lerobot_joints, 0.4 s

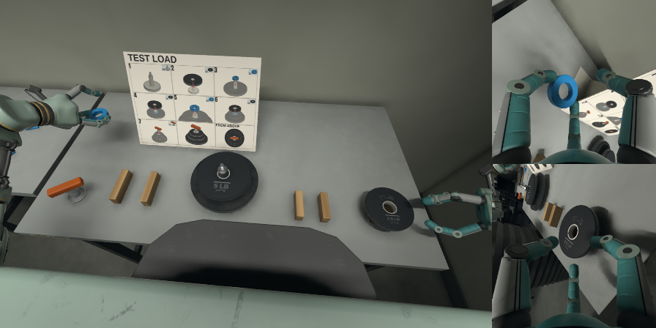R joints -1 79 -23 77 -62 89 -137, 350 -449 93, 17 82 -54, -11 -53 -84, 56, tips 0 -36 147, 31 18 147, -32 18 147. L joints 17 51 6 85 -131 69 -43, 587 525 144, 78 -17 -60, 58 -14 80, 67, tips 0 47 147, 35 -19 148, -34 -19 148. Torso joints 422. Base. Head 5 56. Camera 95 5 625, 55 5 -83, 8 -100 0
{"right_j1.pos": -1.1, "right_j2.pos": 79.0, "right_j3.pos": -22.8, "right_j4.pos": 77.1, "right_j5.pos": -61.8, "right_j6.pos": 89.1, "right_j7.pos": -137.0, "right_grip.pos": 39, "right_thumb_x.pos": 0.0, "right_thumb_y.pos": -35.7, "right_thumb_z.pos": 146.6, "right_index_x.pos": 31.1, "right_index_y.pos": 18.0, "right_index_z.pos": 146.8, "right_middle_x.pos": -31.6, "right_middle_y.pos": 18.1, "right_middle_z.pos": 146.7, "left_j1.pos": 17.2, "left_j2.pos": 51.0, "left_j3.pos": 6.3, "left_j4.pos": 84.6, "left_j5.pos": -131.3, "left_j6.pos": 68.9, "left_j7.pos": -43.3, "left_grip.pos": 47, "left_thumb_x.pos": 0.0, "left_thumb_y.pos": 46.9, "left_thumb_z.pos": 146.9, "left_index_x.pos": 34.6, "left_index_y.pos": -18.9, "left_index_z.pos": 147.6, "left_middle_x.pos": -33.9, "left_middle_y.pos": -18.5, "left_middle_z.pos": 148.1, "t1.pos": 421.7, "forward.pos": 0.0, "left.pos": 0.0, "turn_left.pos": 0.0, "pan.pos": 4.6, "tilt.pos": 56.0}

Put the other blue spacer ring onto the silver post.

{"right_j1.pos": -0.7, "right_j2.pos": 78.7, "right_j3.pos": -23.0, "right_j4.pos": 76.8, "right_j5.pos": -62.3, "right_j6.pos": 89.3, "right_j7.pos": -136.9, "right_grip.pos": 39, "right_thumb_x.pos": 0.0, "right_thumb_y.pos": -35.6, "right_thumb_z.pos": 146.7, "right_index_x.pos": 30.9, "right_index_y.pos": 18.0, "right_index_z.pos": 146.8, "right_middle_x.pos": -31.3, "right_middle_y.pos": 17.9, "right_middle_z.pos": 146.6, "left_j1.pos": 6.8, "left_j2.pos": 55.2, "left_j3.pos": 13.0, "left_j4.pos": 99.1, "left_j5.pos": -123.0, "left_j6.pos": 75.1, "left_j7.pos": -46.8, "left_grip.pos": 37, "left_thumb_x.pos": 0.0, "left_thumb_y.pos": 47.0, "left_thumb_z.pos": 146.9, "left_index_x.pos": 30.9, "left_index_y.pos": -18.9, "left_index_z.pos": 147.7, "left_middle_x.pos": -29.1, "left_middle_y.pos": -17.5, "left_middle_z.pos": 147.7, "t1.pos": 423.1, "forward.pos": 0.1, "left.pos": -0.1, "turn_left.pos": 0.0, "pan.pos": 4.6, "tilt.pos": 55.9}
